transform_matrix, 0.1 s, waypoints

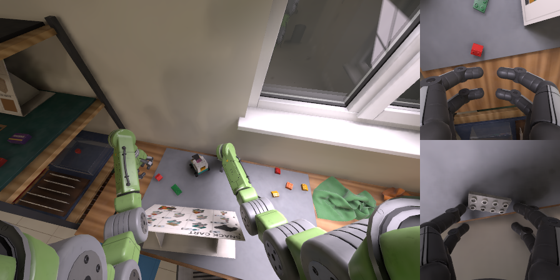R 604 -149 34, 36 -20 -91, 49 87 0, 74, tips 18 -45 147, 18 45 146, -18 45 147, -18 -45 146. L 493 310 161, 0 0 -100, -89 46 0, 18, tips 19 17 131, 18 -17 130, -18 -17 130, -18 17 130. Base. Camera 108 -3 884, 61 -3 -79, -5 -100 0
right matrix: -0.794 0.492 0.357 0.604 0.450 0.871 -0.199 -0.149 -0.409 0.003 -0.913 0.034; gripper: 0.074; thumb: 0.018 -0.045 0.147; index: 0.018 0.045 0.146; middle: -0.018 0.045 0.147; ring: -0.018 -0.045 0.146
left matrix: -0.459 -0.888 -0.002 0.493 -0.888 0.459 0.004 0.310 -0.002 0.004 -1.000 0.161; gripper: 0.018; thumb: 0.019 0.017 0.131; index: 0.018 -0.017 0.130; middle: -0.018 -0.017 0.130; ring: -0.018 0.017 0.130
base: 0.000 0.000 0.000

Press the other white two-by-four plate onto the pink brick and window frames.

right matrix: -0.799 0.490 0.350 0.603 0.448 0.872 -0.198 -0.150 -0.402 -0.001 -0.916 0.031; gripper: 0.067; thumb: 0.018 -0.040 0.141; index: 0.018 0.039 0.139; middle: -0.018 0.040 0.141; ring: -0.018 -0.039 0.140
left matrix: -0.459 -0.888 -0.003 0.494 -0.888 0.459 0.005 0.309 -0.003 0.004 -1.000 0.160; thumb: 0.019 0.017 0.130; middle: -0.018 -0.016 0.130
